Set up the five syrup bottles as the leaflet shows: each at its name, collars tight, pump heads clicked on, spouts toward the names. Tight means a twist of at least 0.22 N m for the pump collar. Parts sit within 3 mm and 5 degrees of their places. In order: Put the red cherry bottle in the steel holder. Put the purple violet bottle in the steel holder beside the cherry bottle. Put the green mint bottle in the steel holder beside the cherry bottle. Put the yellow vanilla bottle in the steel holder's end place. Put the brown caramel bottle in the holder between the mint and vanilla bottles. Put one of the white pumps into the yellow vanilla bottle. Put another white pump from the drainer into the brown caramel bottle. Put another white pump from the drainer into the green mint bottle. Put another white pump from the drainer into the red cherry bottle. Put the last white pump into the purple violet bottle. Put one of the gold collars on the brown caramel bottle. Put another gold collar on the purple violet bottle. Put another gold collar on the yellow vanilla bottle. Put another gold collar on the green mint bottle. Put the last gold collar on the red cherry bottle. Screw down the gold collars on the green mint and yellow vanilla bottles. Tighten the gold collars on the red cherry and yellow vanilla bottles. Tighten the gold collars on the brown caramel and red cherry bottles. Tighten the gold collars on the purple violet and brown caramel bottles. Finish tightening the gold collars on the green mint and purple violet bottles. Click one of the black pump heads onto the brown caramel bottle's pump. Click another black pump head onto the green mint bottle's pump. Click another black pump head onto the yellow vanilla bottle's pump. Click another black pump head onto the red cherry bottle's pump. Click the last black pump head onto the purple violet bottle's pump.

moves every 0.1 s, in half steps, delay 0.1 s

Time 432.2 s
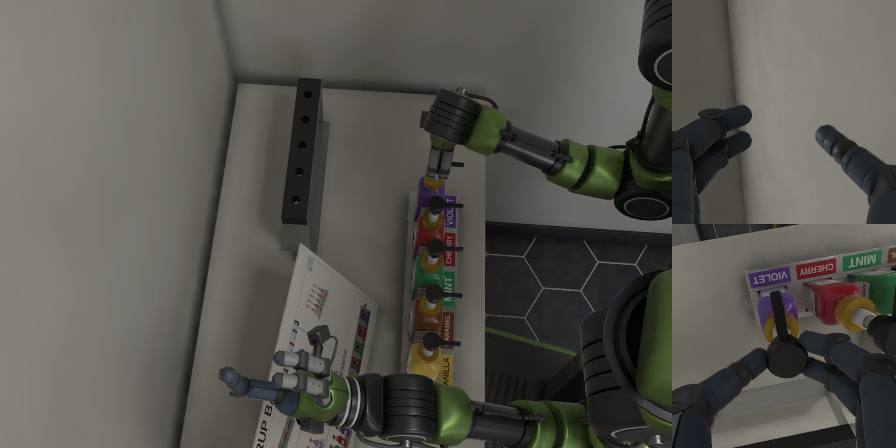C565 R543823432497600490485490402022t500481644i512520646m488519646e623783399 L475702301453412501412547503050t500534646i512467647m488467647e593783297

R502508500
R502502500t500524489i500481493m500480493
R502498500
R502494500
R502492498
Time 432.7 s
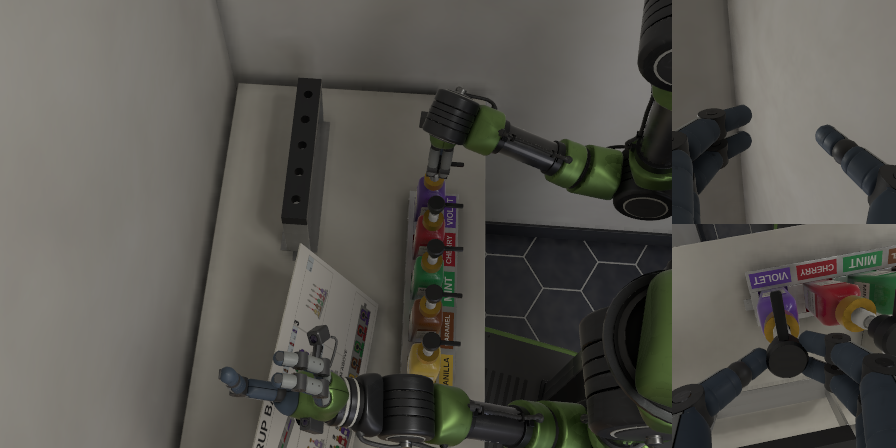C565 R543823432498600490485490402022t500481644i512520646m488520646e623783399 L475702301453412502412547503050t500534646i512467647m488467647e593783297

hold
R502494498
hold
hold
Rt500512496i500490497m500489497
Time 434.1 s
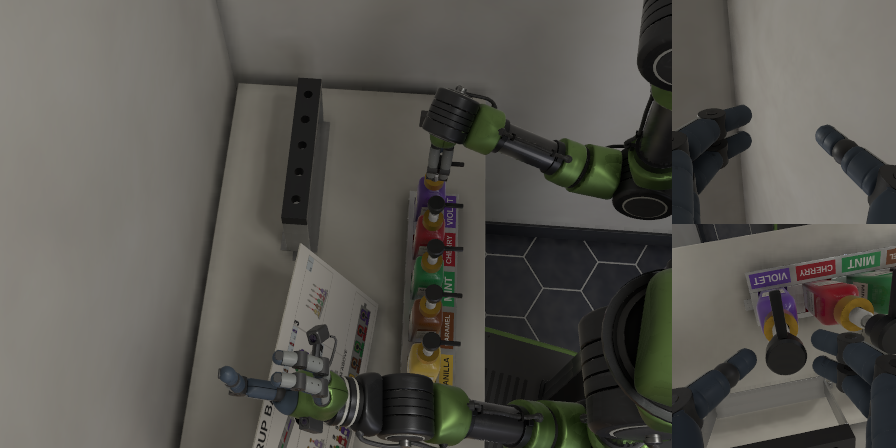C565 R543822432498600490485490402044t500469646i512530647m488530647e623783399 L475702301453412502412547503050t500534646i512467647m488467647e593783297

R502492500
R502480500
R502454500506496504500
R500426500514488511500
R498406500519484515500
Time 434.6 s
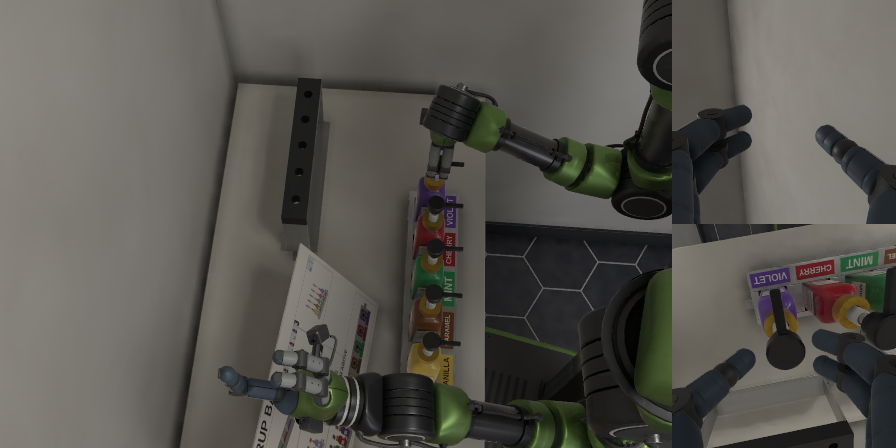C565 R543817432497600492486492401045t500469646i512530647m488530647e623783399 L475702301453412502412547503050t500534646i512467647m488467647e593783297

R492400502521482517500
R482404507519488521500
R471410513513496525500
R459416520505504526500
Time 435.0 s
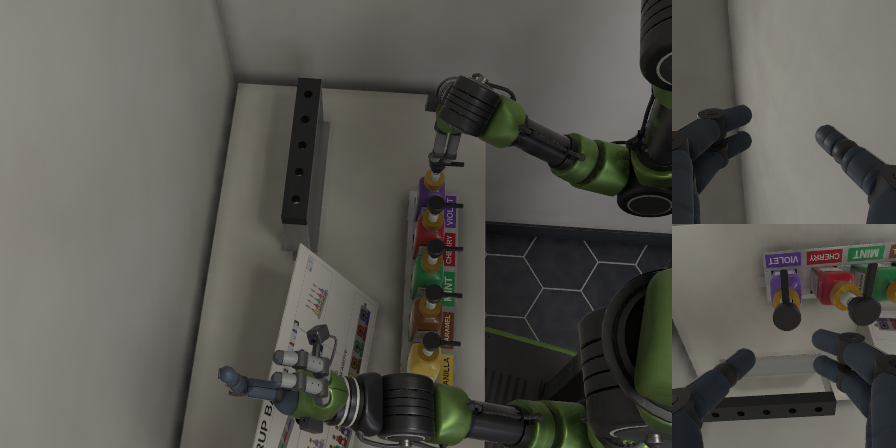C565 R540801433487599503495502400045t500469646i512530647m488530647e623783401 L475702301453412501412547503050t500534646i512467647m488467647e593783297

R447422526497512524500
R449440526491514518500
R457464520492512508500
R475484513494508502500
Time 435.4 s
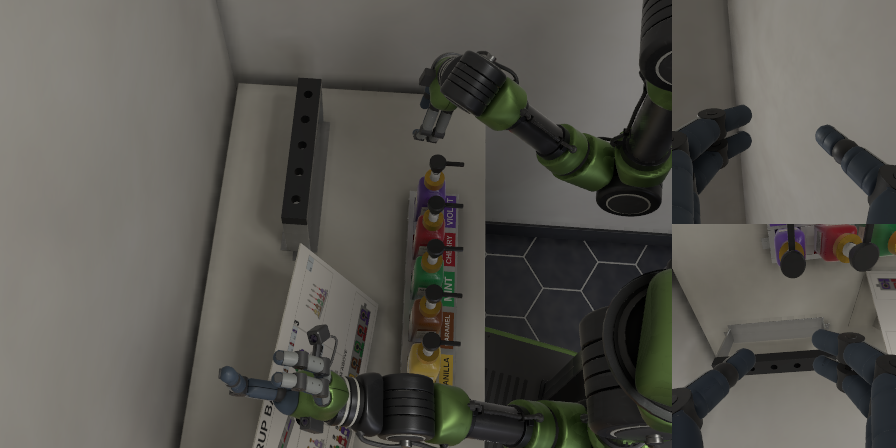C565 R532789437474597503489500401045t500469646i512530647m488530647e611785402 L475702301453412502412547503050t500534646i512467647m488467647e593783297

R488496505
R498498502498502500500
hold
hold
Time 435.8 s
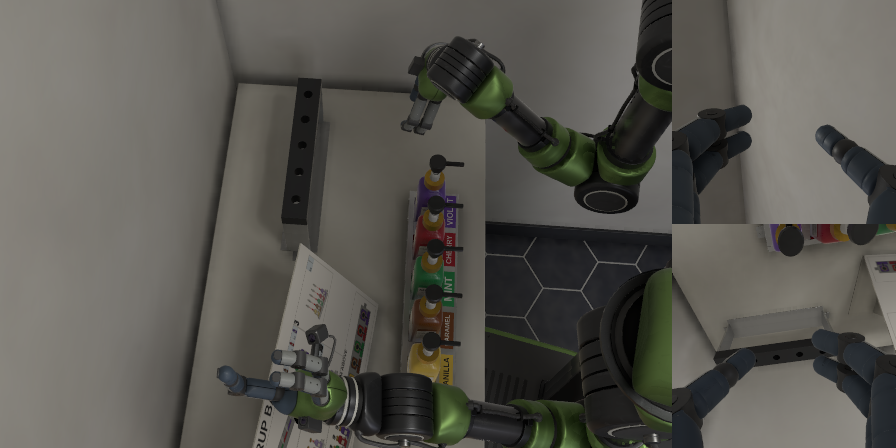C565 R529788438475597501486498401045t500469646i512530647m488530647e608785403 L475702301453412502412547503050t500534646i512467647m488467647e593783297

hold
hold
hold
hold
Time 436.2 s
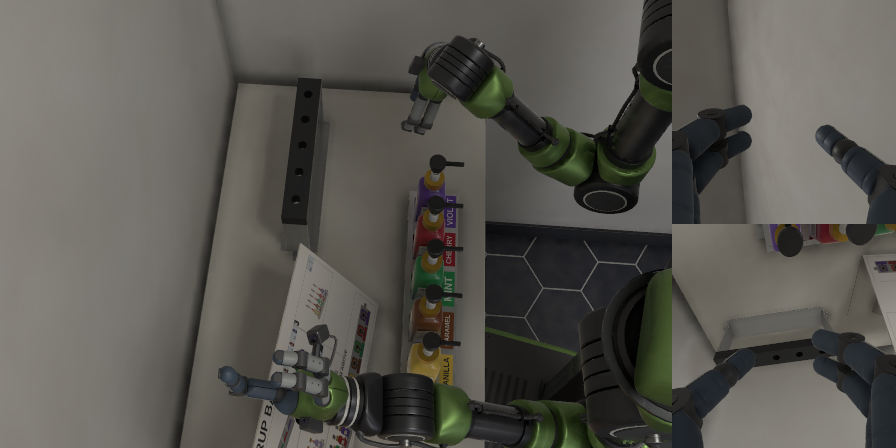C565 R529788438475597501486497401045t500469646i512530647m488530647e608785403 L475702301453412502412547503050t500534646i512467647m488467647e593783297

hold
hold
hold
hold
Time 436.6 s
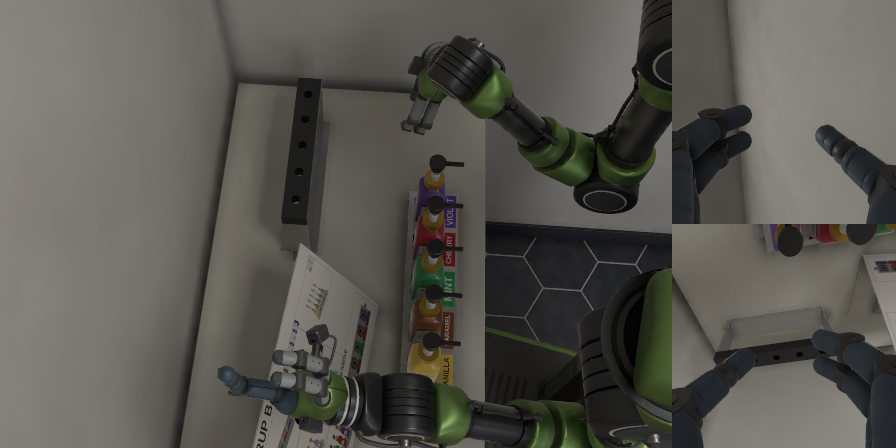C565 R529788438475597501486497401045t500469646i512530647m488530647e608785403 L475702301453412502412547503050t500534646i512467647m488467647e593783297

hold
hold
hold
hold
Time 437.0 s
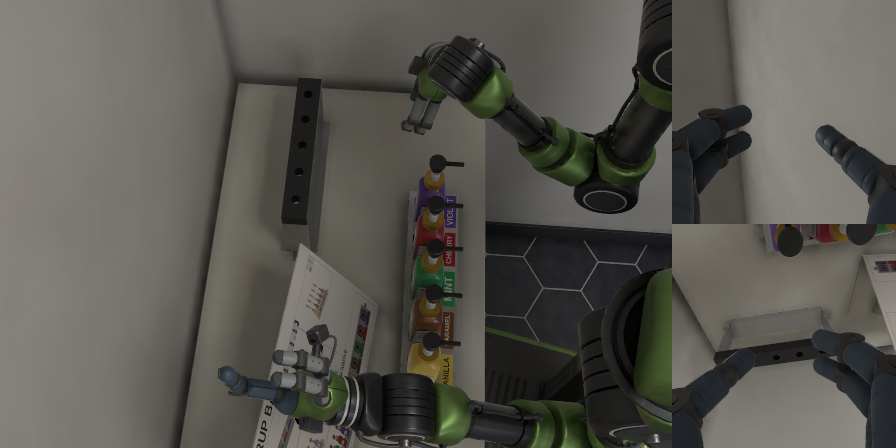C565 R529788438475597501486497401045t500469646i512530647m488530647e608785403 L475702301453412502412547503050t500534646i512467647m488467647e593783297

done
